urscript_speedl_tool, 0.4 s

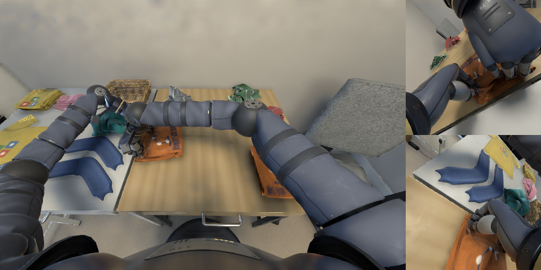R -255 496 287, 17 98 -1, -98 17 4, 0, tips 14 43 125, 21 50 125, 5 51 127, -13 47 122, -28 49 109. L -250 494 410, 14 99 -1, -99 14 4, 0, tips 14 -41 124, 22 -52 126, 2 -50 126, -13 -47 121, -28 -49 110. Base. Head 0 52. Camera 1326, 0 79 61, 100 0 0

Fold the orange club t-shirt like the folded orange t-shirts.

speedl(in_tool([0.006, 0.010, -0.008, -0.08, 0.00, 0.01]), a=5) # right
rq_move(216) # right
set_thumb([-0.012, -0.142, 0.056]) # right
set_index([0.004, 0.092, 0.029]) # right
set_middle([-0.001, 0.069, 0.018]) # right
set_ring([-0.002, 0.054, 0.000]) # right
set_little([-0.002, 0.050, -0.001]) # right
speedl(in_tool([0.004, 0.012, -0.004, -0.04, 0.00, 0.00]), a=5) # left
rq_move(216) # left
set_thumb([-0.013, 0.130, 0.052]) # left
set_index([0.009, -0.102, 0.028]) # left
set_middle([-0.006, -0.068, 0.017]) # left
set_ring([0.000, -0.048, 0.002]) # left
set_little([-0.001, -0.050, 0.000]) # left
set_base([0.000, 0.000, 0.000])
set_head([0.00, 0.00])
